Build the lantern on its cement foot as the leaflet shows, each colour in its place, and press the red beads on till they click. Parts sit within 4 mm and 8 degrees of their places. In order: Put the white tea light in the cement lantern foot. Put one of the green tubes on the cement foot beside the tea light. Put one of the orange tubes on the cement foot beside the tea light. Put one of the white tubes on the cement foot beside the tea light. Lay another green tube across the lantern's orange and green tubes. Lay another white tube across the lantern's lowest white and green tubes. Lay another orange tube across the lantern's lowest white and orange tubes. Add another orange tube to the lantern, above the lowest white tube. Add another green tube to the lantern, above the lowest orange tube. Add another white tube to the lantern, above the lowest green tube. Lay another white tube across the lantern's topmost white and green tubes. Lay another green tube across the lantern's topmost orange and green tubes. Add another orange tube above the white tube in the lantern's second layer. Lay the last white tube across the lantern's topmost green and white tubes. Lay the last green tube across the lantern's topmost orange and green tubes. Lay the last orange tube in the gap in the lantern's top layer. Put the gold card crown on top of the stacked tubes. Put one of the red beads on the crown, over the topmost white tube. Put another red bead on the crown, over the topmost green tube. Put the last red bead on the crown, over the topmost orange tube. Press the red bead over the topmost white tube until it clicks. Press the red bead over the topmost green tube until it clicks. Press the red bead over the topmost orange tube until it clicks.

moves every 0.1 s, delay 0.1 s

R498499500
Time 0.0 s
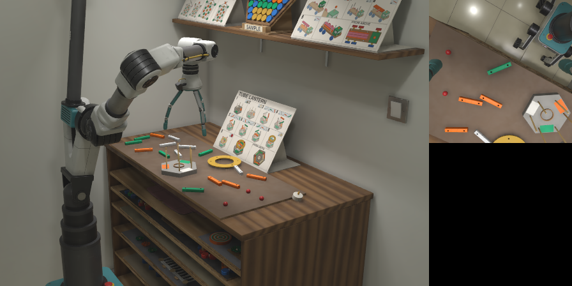C518 R478645741500600500447500585175t500404700i583548700m417548700e444574659

B501495500
B504483500
R500499499 B507469500
B508463500
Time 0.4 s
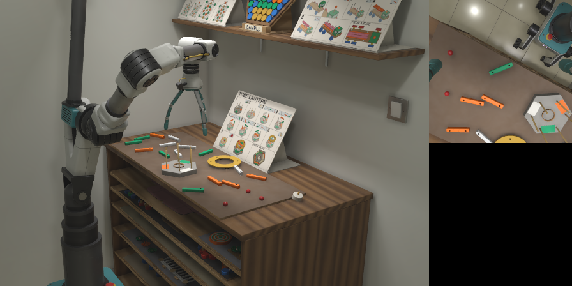C518 R480645740500600499447501585175t500404700i583548700m417548700e445575657

B506467500
B504481500
hold
hold
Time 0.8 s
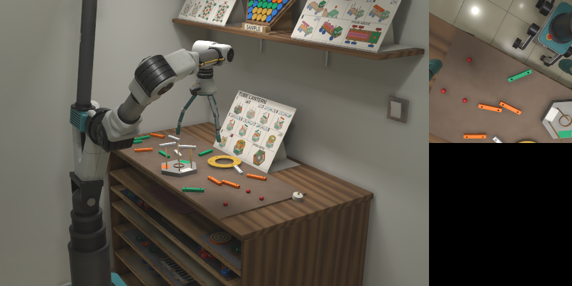C518 R491646727499600501447498585175t500404700i583548700m417548700e455575646

hold
hold
hold
hold
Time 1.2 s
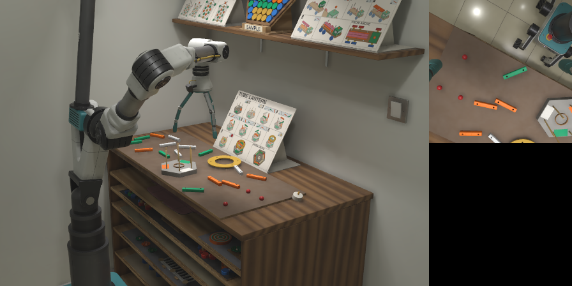C518 R488645732500600499447501585175t500404700i583548700m417548700e454573649

hold
hold
hold
hold
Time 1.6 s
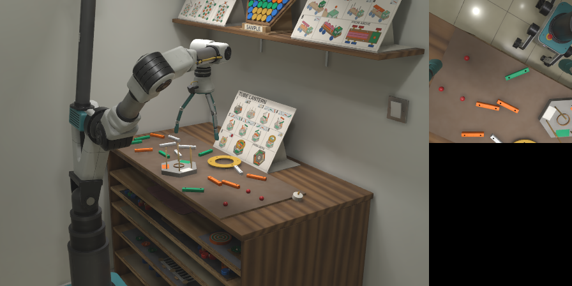C518 R489645730500600500447500585175t500404700i583548700m417548700e455575647

hold
hold
hold
R500498499
R503497496501500499500
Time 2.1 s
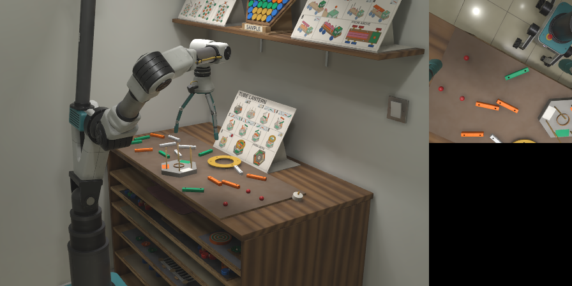C518 R489645730500600500447500585175t500404700i583548700m417548700e454574648

R508495492502500499500
R513493487504500498500e497513484
R519492483505500497500e496516480
R523491478506500496500e495520477
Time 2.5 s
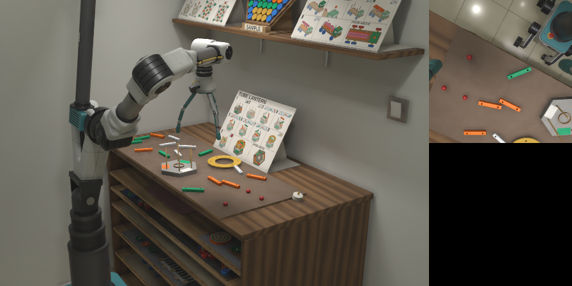C518 R492644728501600502447498585175t500404700i583548700m417548700e454577645

R527491472506500496500e495525474
R530492467507500496500e495530472
R533494463507500496500e496535471
R535497459508499496500e498540471
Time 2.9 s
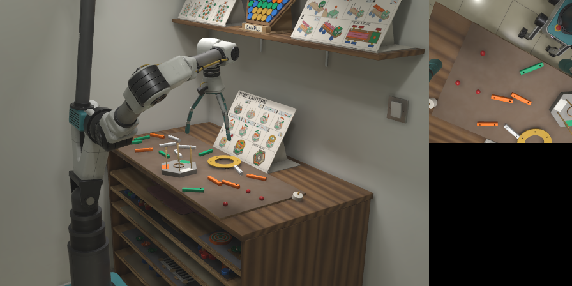C518 R501641720505599510447494585175t500404700i583548700m417548700e452584637

R536502457508498496500e500544471
R537507455508497496500e502548473
R537513456507496496500
R538520459507495497500
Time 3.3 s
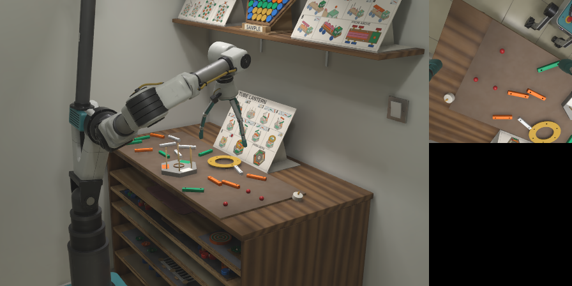C518 R514642706508597521445487583175t500404700i583548700m417548700e451598627

R538527463506493498500e515557486
R537533470506491498500e521560492
R536537477505489498500e524558498
R536540487504488499500e528554505
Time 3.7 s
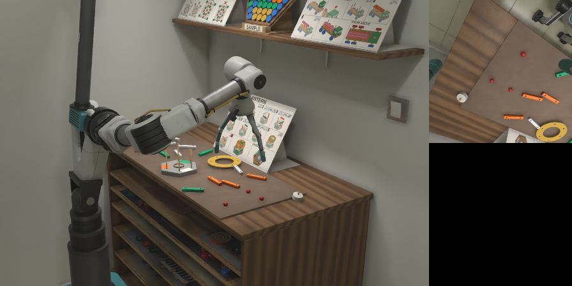C518 R528650693509595530439481577175t500404700i583548700m417548700e456616622

R536542496502486499500e533548512
R535542506501484499500
R534540514499482499500
R532536522498480498500e542535531
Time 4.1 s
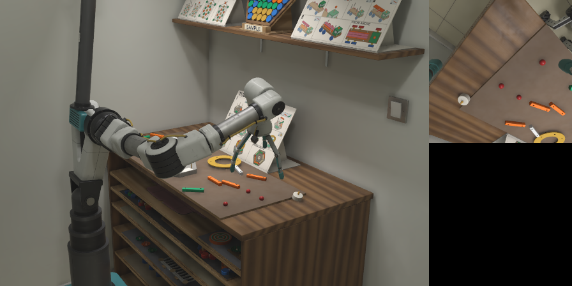C518 R540664690504593536427478565175t500404700i583548700m417548700e466634625

R531532528497479498500e540523534
R529524533495478497500e539510537
R527518536494478497500e538505540
R525511537492479496500e537500542
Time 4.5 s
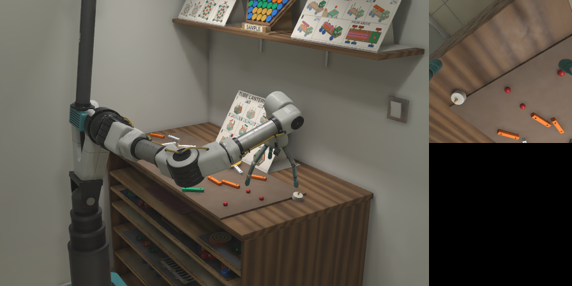C518 R551676698497594534413481546175t500404700i583548700m417548700e480643636

R523505536492480495500e534496542
R521498534491480495500e530491542
R519493532490481495500e527485541
R517489529490483495500e523483539
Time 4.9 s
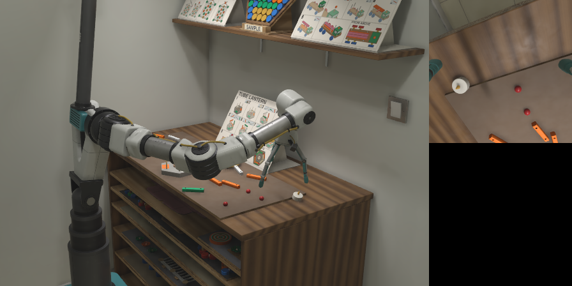C518 R559680710493597524404487524175t500404700i583548700m417548700e492642651

R515486525490485495500e519479535
R513483521491486495500
R511482517491488495500
R509482514492490495500
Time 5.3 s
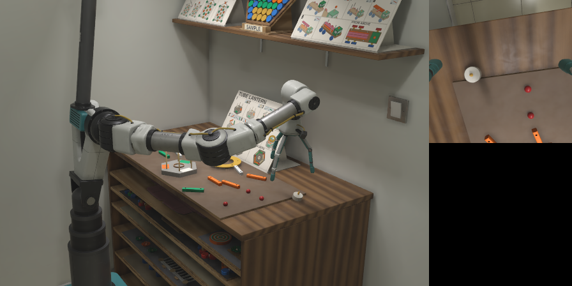C518 R565676718495599512400494506175t500404700i583548700m417548700e499636663

R507483511493492496500e507483520
R505485508494494497500
R503488506495495498500
R501492504497497498500
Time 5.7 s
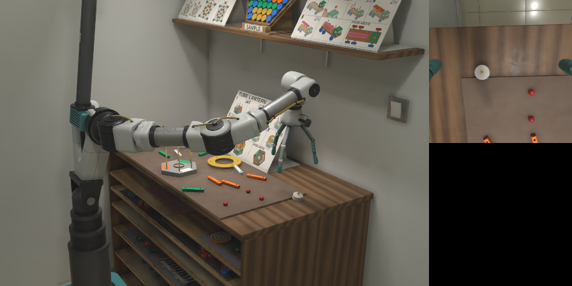C518 R569671721498600503400499496175t500404700i583548700m417548700e502630670

R500495502
hold
hold
hold
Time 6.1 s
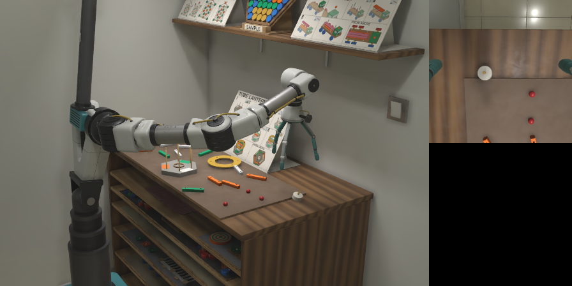C518 R570669722500600500400500493175t500404700i583548700m417548700e502628672

hold
hold
R497498500
R496497500
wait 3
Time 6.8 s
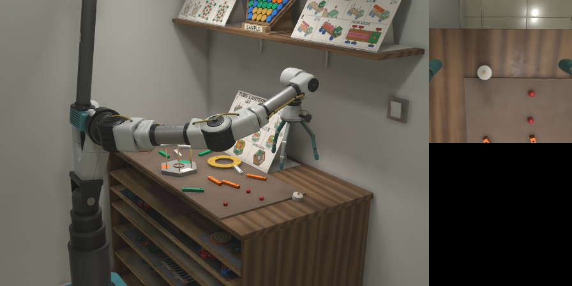C518 R569669722500600500400500493175t500404700i583548700m417548700e502628672

R506511500504500503500t500501500i499500500m501500500
R514525500508500506500t500507500i494497500m506497500
R522540499511500508500t500512500i490494500m510494500
R526547499512499508500t500511500i490494500m510494500
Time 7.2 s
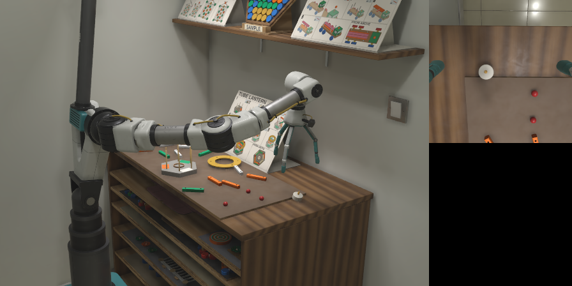C518 R572674723496600505400496493168t500409700i578546700m422546700e503630673

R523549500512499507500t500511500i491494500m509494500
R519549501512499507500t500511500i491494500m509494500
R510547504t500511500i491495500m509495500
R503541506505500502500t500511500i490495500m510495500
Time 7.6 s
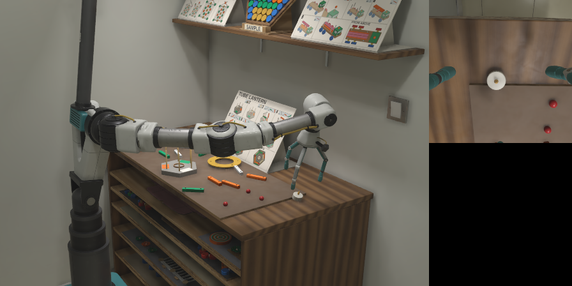C518 R580691724486597519401487491137t500426700i565537700m435537700e505636680

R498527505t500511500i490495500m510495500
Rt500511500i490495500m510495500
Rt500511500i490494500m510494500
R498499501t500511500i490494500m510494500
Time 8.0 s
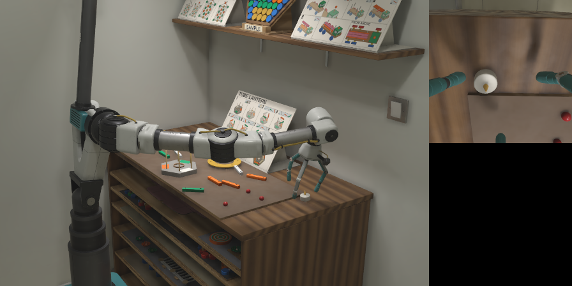C518 R580700725485596522401487490107t500441700i552531700m448531700e506641681

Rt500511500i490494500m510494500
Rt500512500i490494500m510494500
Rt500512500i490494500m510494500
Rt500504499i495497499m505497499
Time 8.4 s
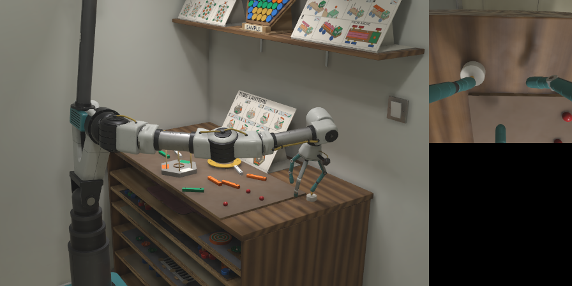C518 R580700725485596522401487490077t500456700i539523700m461523700e506642681

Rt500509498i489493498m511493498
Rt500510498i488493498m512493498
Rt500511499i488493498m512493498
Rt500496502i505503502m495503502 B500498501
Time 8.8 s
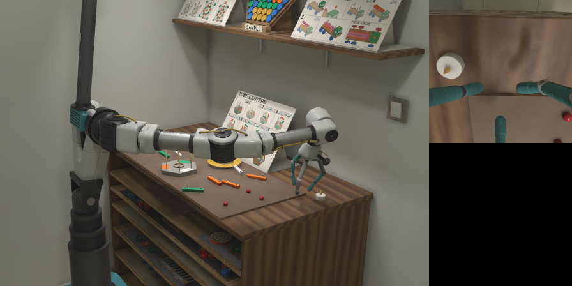C518 R580700725485596522401487490047t500469698i525515698m474515698e506642681

B498489510
Rt500494501 B496475524
Ri502501500m498501500 B494462537
B493457541
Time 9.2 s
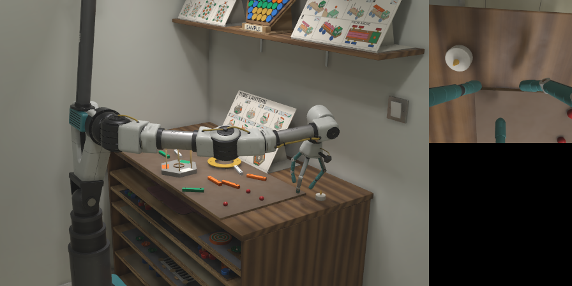C518 R582699730484597521402487486061t500463700i532518700m468518700e509642682

B493461537
B496474526
hold
hold
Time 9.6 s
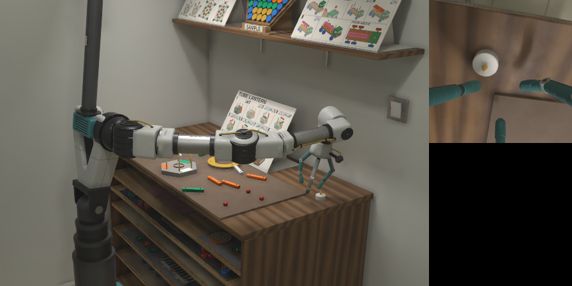C518 R591701733481596520404486477061t500463700i532518700m468518700e521642681

hold
hold
hold
hold
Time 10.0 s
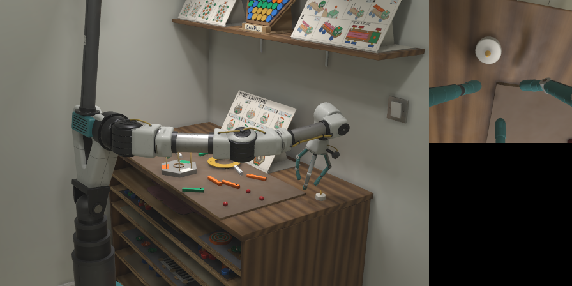C518 R588699737482597519404487477061t500463700i532518700m468518700e521641682

R499501497500500500500
R498499499
hold
hold
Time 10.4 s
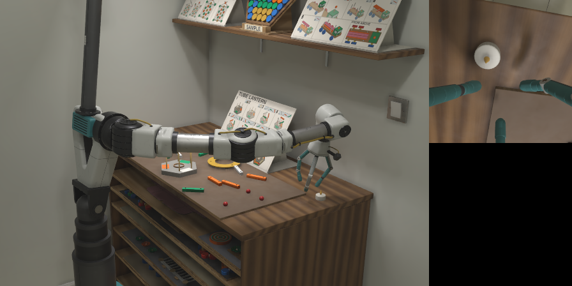C518 R589700735482596519404487477061t500463700i532518700m468518700e521642682

hold
hold
R504494497496502497500
R511490494493505493500
R517490492490507491500
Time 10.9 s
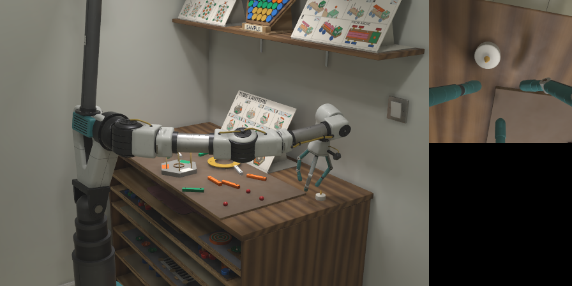C518 R589700735483597518403487477061t500463700i532518700m468518700e521641682

R518495491489507490500
R519503492488506490500
R518508492488506491500
R512506494491504493500
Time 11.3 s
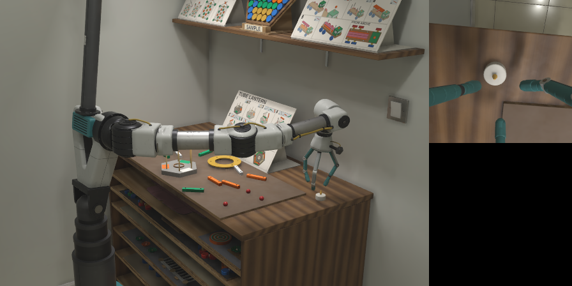C518 R597699732494600507401495486061t500463700i532518700m468518700e521638684

R505502497
hold
hold
hold
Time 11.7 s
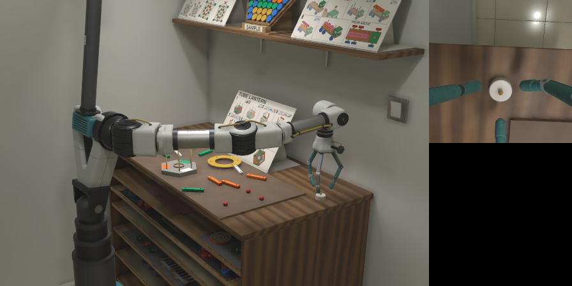C518 R601701730500600500401500490061t500463700i532518700m468518700e522637687

hold
R497507500t500505500i495497500m505497500
R497514500
R498519500t500505500i495497500m505497500
R498518500t500505500i495497500m505497500
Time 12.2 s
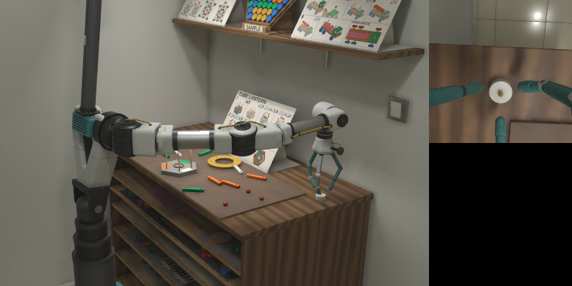C518 R601703730500600500401500489053t500467700i529516700m472516700e522638686

R498513500t500505500i495497500m505497500
R497507500t500505500i495497500m505497500
Rt500505500i495497500m505497500
R497500500t500505500i495497500m505497500
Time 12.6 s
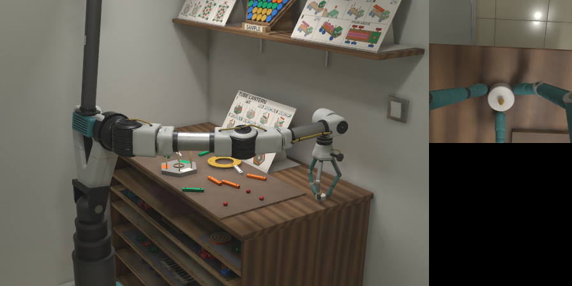C518 R601708730500600500401500489039t500473700i522513700m478513700e522641686

Rt500505500i495497500m505497500
Rt500503499i496498499m504498499
R498499500t500506498i491495497m509495497
R498497500t500511497i486492495m514492495
R497484500t500511497i485492495m515492495
R493471502m514492495
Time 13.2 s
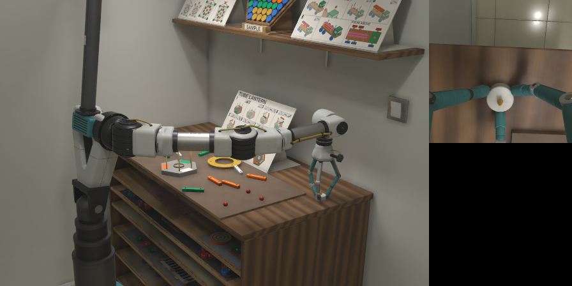C518 R601709730500600500401500489032t500477699i519511700m481511700e522641686

R478465510
R461468519i486491495
R447476525
R440482528
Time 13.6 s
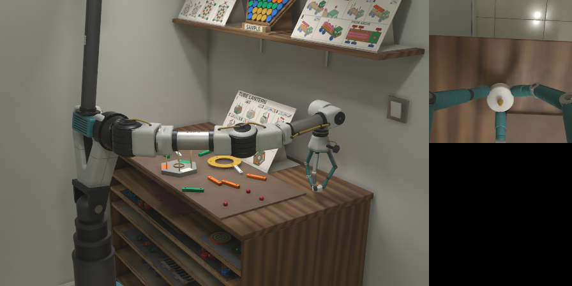C518 R595700732501600500401501489031t500478699i519511700m481511700e521638681

R437485530
R436486530
R437486531
R437487530
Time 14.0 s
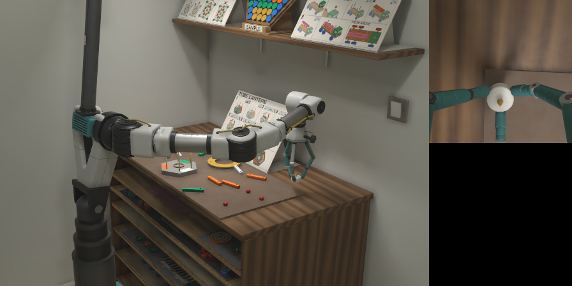C518 R575694742501600500401501489031t500477699i519511700m481511700e520639673

R437487531
R438487530
R438486530
R438486531
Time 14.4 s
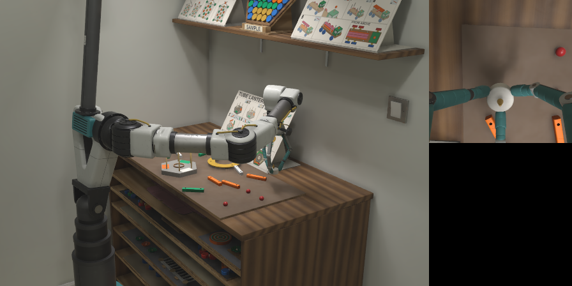C518 R555690752501600500401501490031t500477699i519511700m481511700e520639673

R437486531e503495516
R437486530e502486515
R438487530e502485519
R438486530e502483522
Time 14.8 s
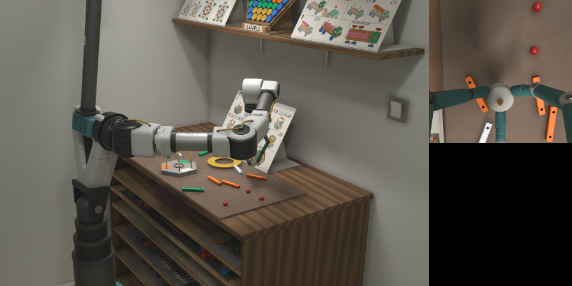C518 R534686763501600500401501489031t500477699i519511700m481511700e521637678

R438487530e501481526
R438487530
R438486530
R437487530e498484537
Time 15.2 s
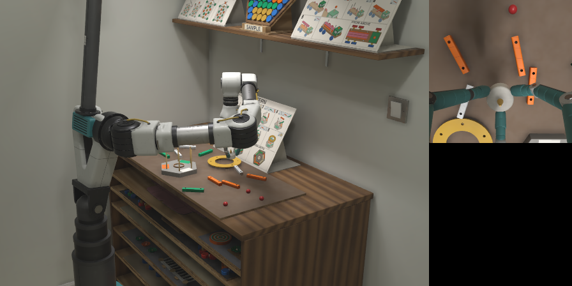C518 R513682773501600500401501490031t500477699i519511700m481511700e521630687

R438488530e496479537
R438489530e494479539
R437491530
R437494530
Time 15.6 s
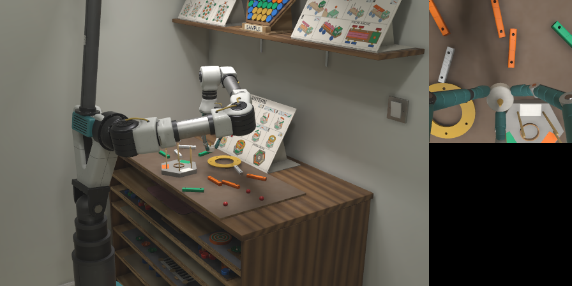C518 R492678783501600500401501490031t500477699i519511700m481511700e520623701

R437496531
R439499530
R447504525
R458510520
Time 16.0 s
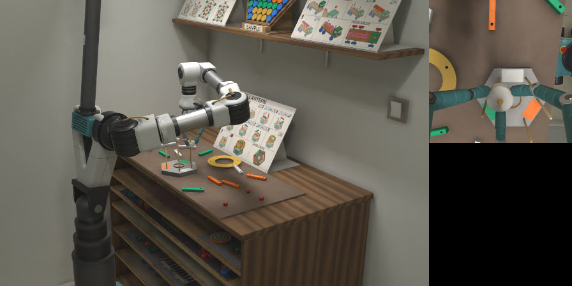C518 R472676793501600499401501489031t500477699i519511700m481511700e516620719

R475509512
R488505505
hold
hold
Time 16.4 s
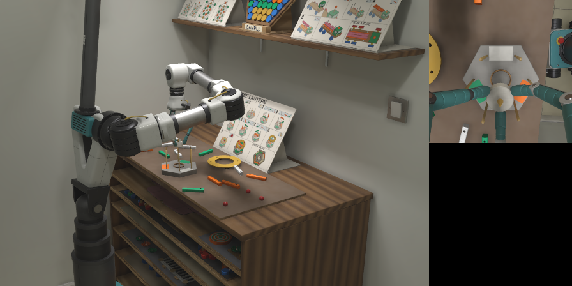C518 R461679798501600499401501490031t500477699i519511700m481511700e512620728

R498499500i485492495m513491495
hold
hold
R498500500
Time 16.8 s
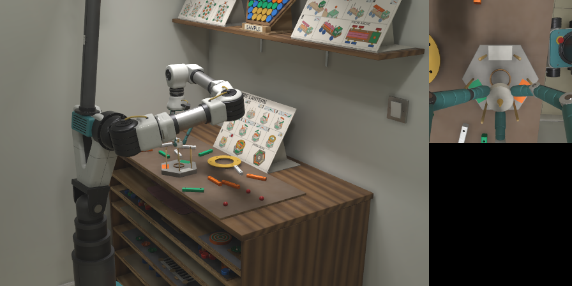C518 R461679798500600500401500490031t500477699i519511700m481511700e513620728

R499503500
R499512500
R499522500
R499535500
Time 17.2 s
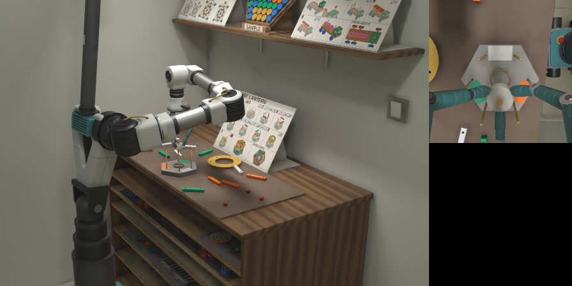C518 R461682798500600500401500489031t500477699i519511700m481511700e513621728

R499542500
R498541500
R498534500
R498525500
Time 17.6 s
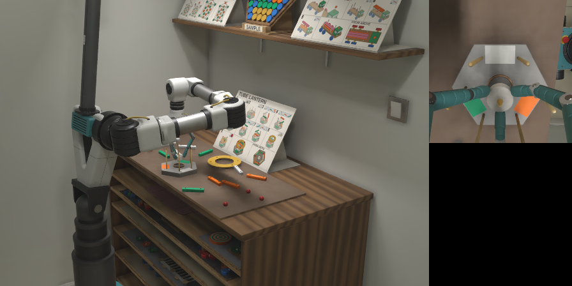C518 R461695798500600499401500489031t500477699i519511700m481510700e514628728

R499517500501500500500i486491495m514492495
R499509500
hold
hold
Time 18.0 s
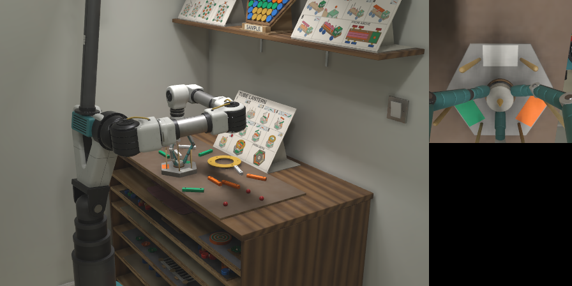C518 R461701798500600500401500489031t500477699i519511700m481511699e514632728

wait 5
R499500500
hold
hold
R499500500t500505499i493496498m507496498
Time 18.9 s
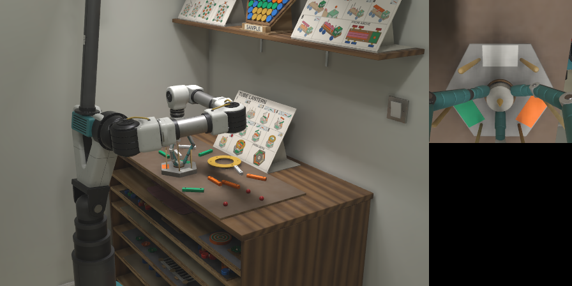C518 R461701798500600500401500489031t500477699i519511700m481511699e514632728

Rt500499500i500499500m501500500
Ri501500500m499500500
R499500500t500499500i501501500m499501500
Rt500498500i502501500m499501500
R499498500t500497500i502501500m498501500
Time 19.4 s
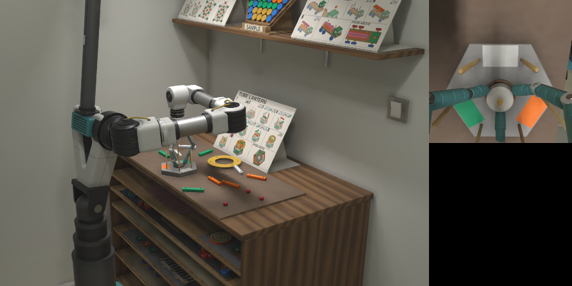C518 R461702798500600500401500489036t500475699i521512700m479512700e515632728

R499485500t500495500i505503500m495502500
R498469500t500497500m496502500e499482498
R498451501i502502500
R497442503
